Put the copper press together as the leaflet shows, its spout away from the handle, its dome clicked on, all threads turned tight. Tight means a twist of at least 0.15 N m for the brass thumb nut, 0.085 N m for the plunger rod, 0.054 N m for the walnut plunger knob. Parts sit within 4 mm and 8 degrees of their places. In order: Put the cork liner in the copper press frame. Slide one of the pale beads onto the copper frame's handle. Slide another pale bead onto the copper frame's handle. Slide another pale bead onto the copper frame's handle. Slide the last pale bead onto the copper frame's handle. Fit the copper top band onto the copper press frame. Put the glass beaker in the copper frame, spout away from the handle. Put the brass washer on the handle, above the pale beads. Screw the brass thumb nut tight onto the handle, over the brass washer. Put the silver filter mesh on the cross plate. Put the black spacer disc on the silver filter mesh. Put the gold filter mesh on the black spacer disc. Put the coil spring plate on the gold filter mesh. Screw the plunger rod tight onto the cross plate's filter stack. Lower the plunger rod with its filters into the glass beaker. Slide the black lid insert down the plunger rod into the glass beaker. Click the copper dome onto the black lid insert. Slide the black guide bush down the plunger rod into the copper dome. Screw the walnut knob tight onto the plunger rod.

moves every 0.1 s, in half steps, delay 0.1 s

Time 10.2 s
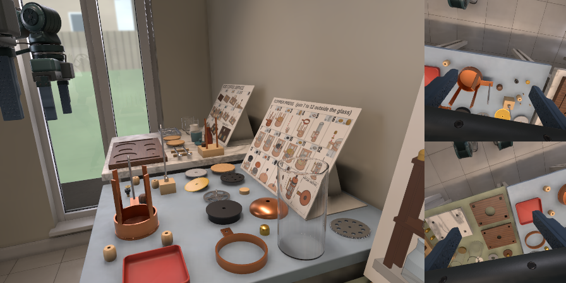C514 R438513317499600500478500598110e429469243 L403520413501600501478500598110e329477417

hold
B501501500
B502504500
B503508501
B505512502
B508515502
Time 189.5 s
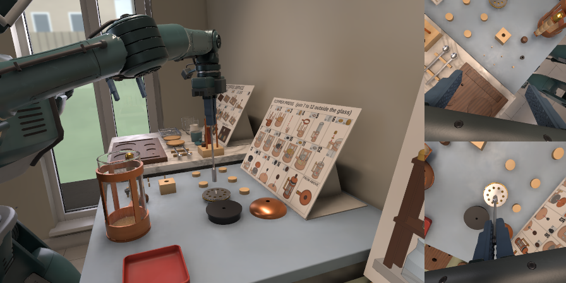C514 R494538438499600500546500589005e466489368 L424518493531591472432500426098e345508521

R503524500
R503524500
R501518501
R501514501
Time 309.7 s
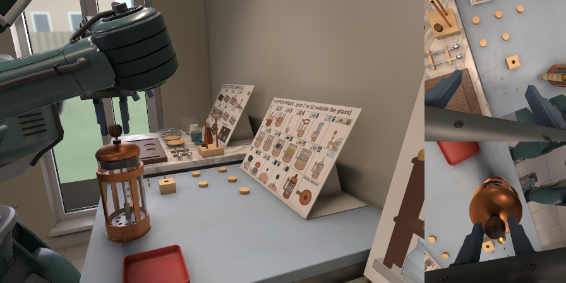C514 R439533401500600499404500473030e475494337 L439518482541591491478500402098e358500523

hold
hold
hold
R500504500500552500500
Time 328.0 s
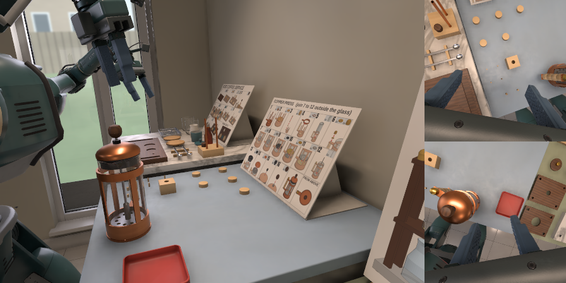C514 R460503372522597507568490427047e447463296 L439518482541591491478500402098e358500523

R557512417513536488500e471554421
R557530420515534486500e469562425
R554542426515534486500
R550552430515534489500
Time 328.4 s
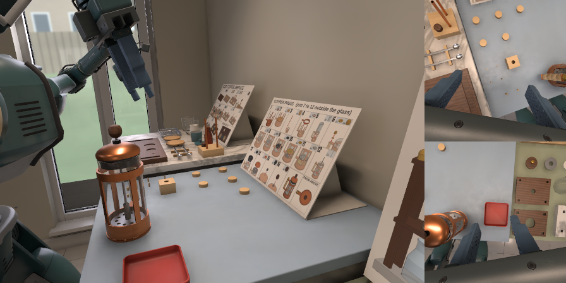C514 R471510355533594511545495411047e440477279 L439518482541591491478500402098e358500523

R545556437515532489500
R535546452513524491500
R523532468509516495500
R512516484503508497500
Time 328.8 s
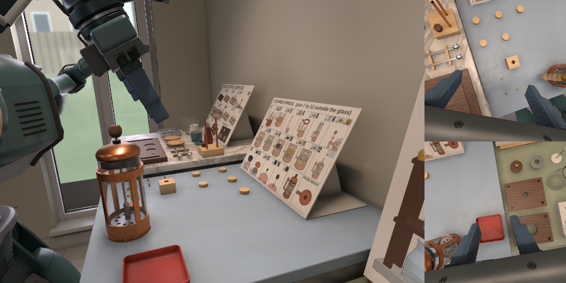C514 R478519345539591513530500405047e435491270 L439518482541591491478500402098e358500523

hold
hold
hold
hold
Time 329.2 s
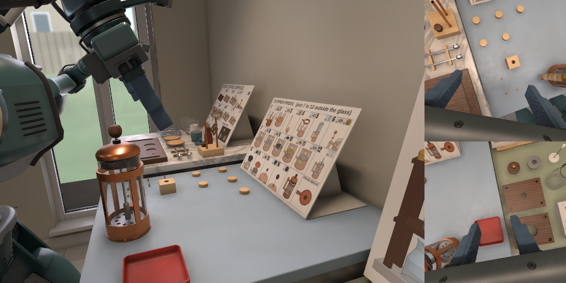C514 R478519345540591513530500405047e434492270 L439518482541591491478500402098e358500523

hold
hold
hold
hold
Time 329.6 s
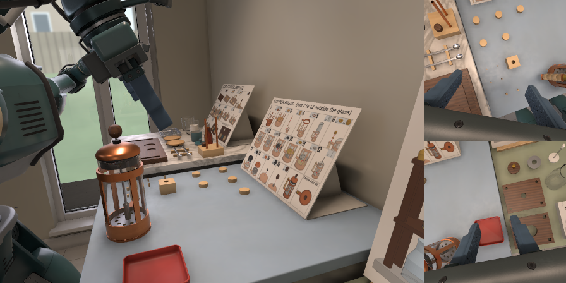C514 R478519345540591512530500405047e434492270 L439518482541591491478500402098e358500523

hold
hold
hold
hold
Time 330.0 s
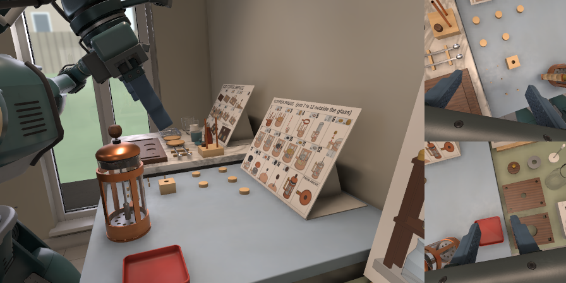C514 R478519345540591512530500405047e434492270 L439518482541591491478500402098e358500523

done
